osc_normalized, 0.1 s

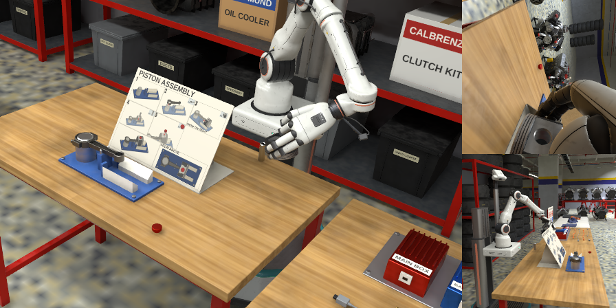R 453 272 155, -10 -68 -73, 99 -15 0, 97, tips 22 7 177, 34 125 178, 9 126 178, -14 58 81, -31 59 73. Camera 1856 952 1009, -73 -46 -50, -57 82 9

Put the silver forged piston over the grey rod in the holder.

[0.130, -0.046, 0.097, 0.132, -0.022, 0.010, -0.21, 0.000, 0.000, 0.000, 0.000, 0.000, 0.000, 0.000, 0.000, 0.000, 0.000, 0.010, -0.008, -0.003, 0.006, -0.003]
